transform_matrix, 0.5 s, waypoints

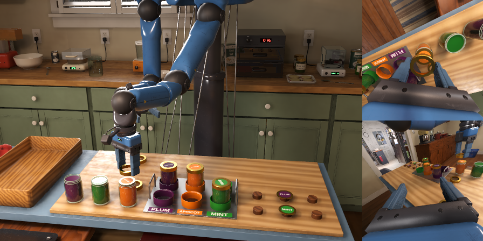R 384 157 184, 8 98 -17, 100 -8 0, 86. L 657 426 148, 1 0 -100, 11 -99 0, 59. Base. Camera 1239 1386 731, -60 -71 -36, -76 65 -2
right matrix: 0.011 0.997 0.080 0.384 0.169 -0.081 0.982 0.157 0.986 0.003 -0.169 0.184; gripper: 0.086
left matrix: 0.994 0.110 0.006 0.657 0.110 -0.994 0.001 0.426 0.006 0.000 -1.000 0.148; gripper: 0.059
base: 0.000 0.000 0.000

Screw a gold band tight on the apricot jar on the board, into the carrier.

right matrix: 0.010 0.997 0.079 0.383 0.169 -0.080 0.982 0.157 0.986 0.003 -0.169 0.184
left matrix: 0.993 0.115 0.010 0.663 0.115 -0.993 -0.005 0.424 0.009 0.006 -1.000 0.142; gripper: 0.050
